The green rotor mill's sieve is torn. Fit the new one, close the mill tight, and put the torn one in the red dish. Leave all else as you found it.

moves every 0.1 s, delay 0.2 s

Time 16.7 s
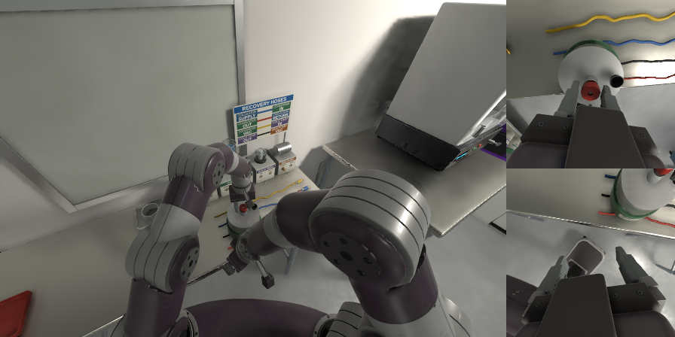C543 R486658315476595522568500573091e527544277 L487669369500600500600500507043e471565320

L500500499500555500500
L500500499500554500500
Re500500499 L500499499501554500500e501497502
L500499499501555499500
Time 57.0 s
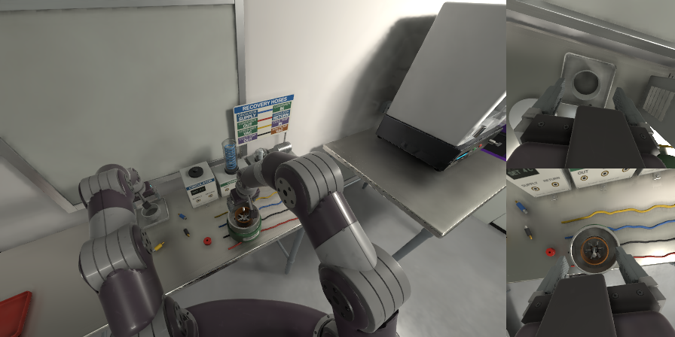C543 R487660369485595528588500548091e522560305 L374682387483595527585501552093e415587323

hold
hold
hold
hold
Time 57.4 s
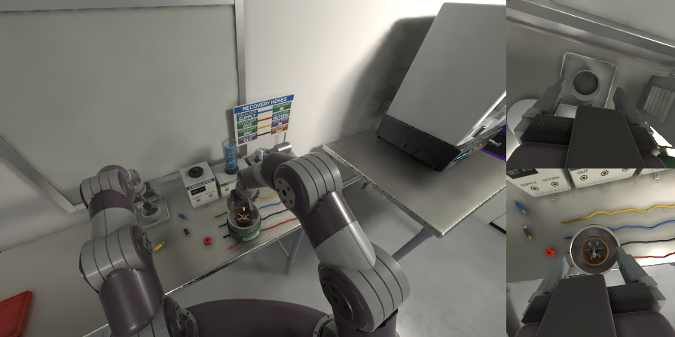C543 R487660369485595529588500548091e521561306 L374682388483595527585500552093e415588323

hold
hold
L501498499
R502499499
L502498499
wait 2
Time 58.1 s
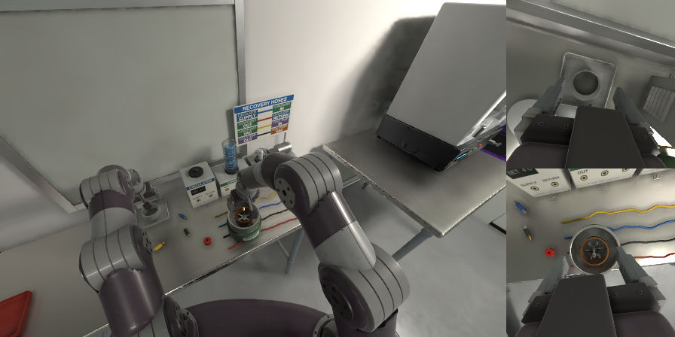C543 R487660369485595529588500548091e521560306 L374682388483595528585500552093e415588323

hold
R502508499500501500500
R503517500 L500500498
R503522500 L498507497500499500500
R503524500 L497516495500498500500
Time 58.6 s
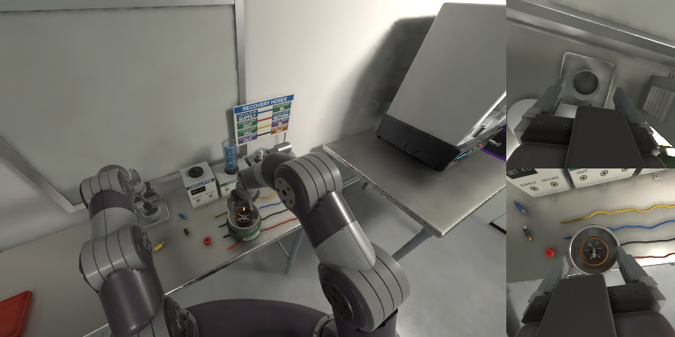C543 R487662370485595529588500547091e521561306 L374682388483595528585500552093e415587323

R502525500 L497521495
R501524499 L499524497
R501520498 L501522498
R501517498 L501519498
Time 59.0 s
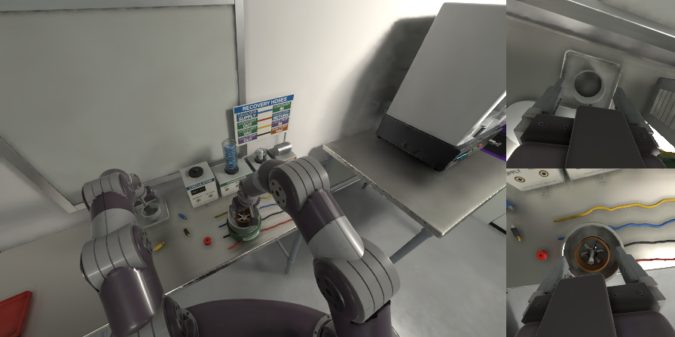C543 R488673370485595529588500547091e519567311 L373689386483595527584500554093e413592324

R501511499 L501512498
R501506499 L501506499
hold
hold
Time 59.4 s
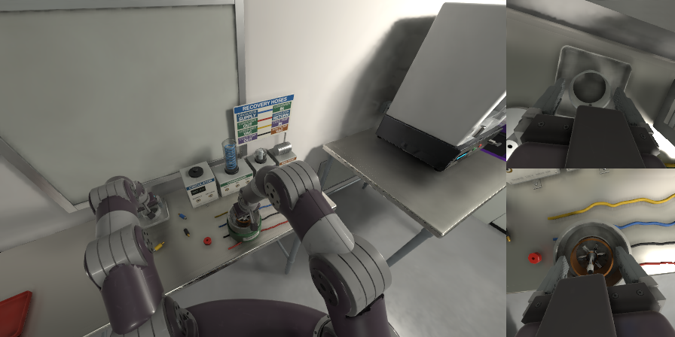C543 R488681370485595529588500547091e518572313 L373698386483595527584500554093e412598325

R501499499500500501460 L501499499500500500460
R501499499500500501460 L501499499500500500460
R501499499500500500460 L501499499500500500460
R501499499500500500490 L501498499500500500490
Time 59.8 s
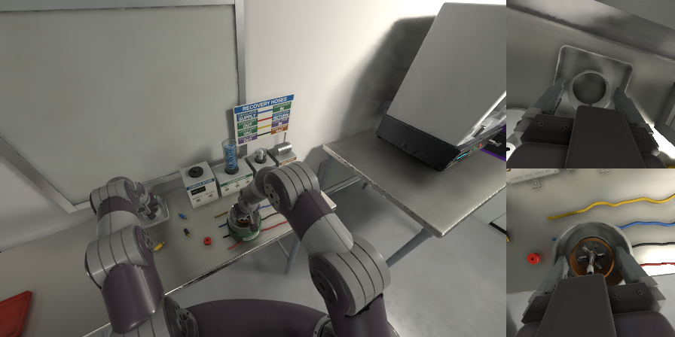C543 R488681370485595529588500547091e518573314 L373698386483595527584500554091e412599325

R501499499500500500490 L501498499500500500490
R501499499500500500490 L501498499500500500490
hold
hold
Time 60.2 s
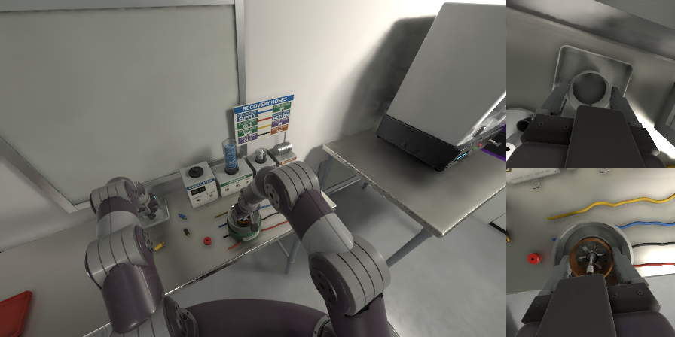C543 R488681370485595529588500547076e518573314 L373698386483595527584500554076e412599325

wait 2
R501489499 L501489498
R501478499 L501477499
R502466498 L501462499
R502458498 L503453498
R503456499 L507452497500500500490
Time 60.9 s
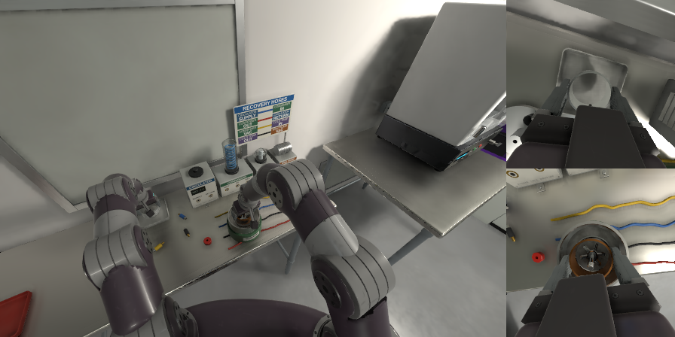C543 R488675370484595529588500547076e519570312 L373692386483595527584500554077e413595324

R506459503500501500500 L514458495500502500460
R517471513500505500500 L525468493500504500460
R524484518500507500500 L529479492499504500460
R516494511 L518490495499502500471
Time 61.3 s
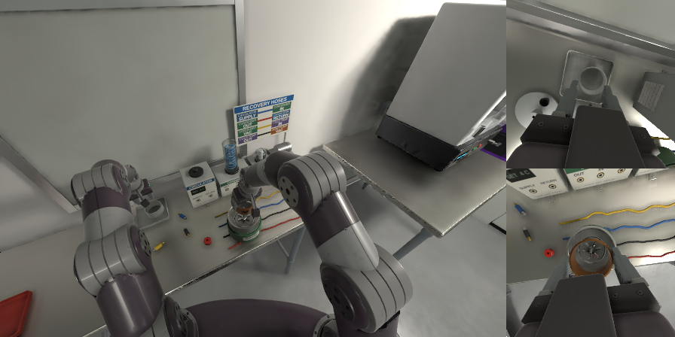C543 R490657371485594529589500546076e523560306 L377673385483594528585500552032e417581321

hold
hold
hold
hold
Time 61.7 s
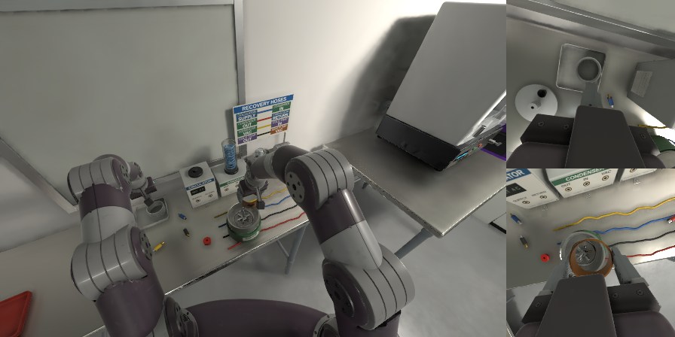C543 R495655375486594530591500541076e525559306 L383670383483595528587501550000e420574318

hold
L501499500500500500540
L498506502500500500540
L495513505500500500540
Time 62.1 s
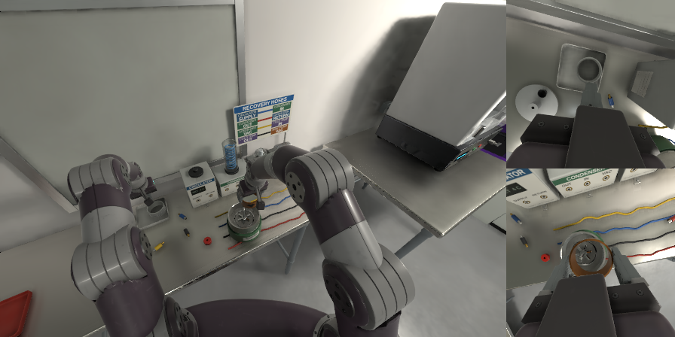C543 R495655375486594530591500541076e526559306 L383670383484595528587500550000e421574318

L493517508500500500540
L493518509501499500540
L493519509501499500522
L494520508
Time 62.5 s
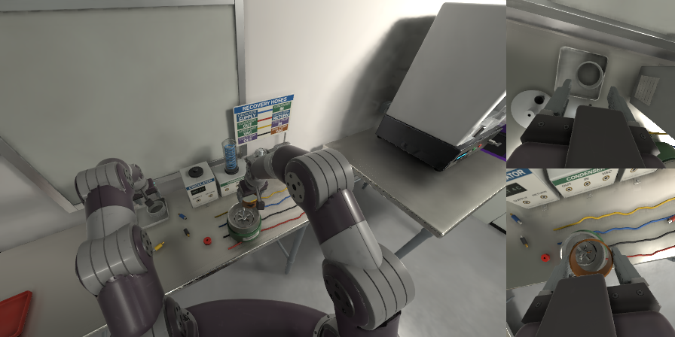C543 R495655375486594530591500541076e526559306 L380676387484595527587500550080e419580321

L496521505
L497521503
L499521501
L500521499
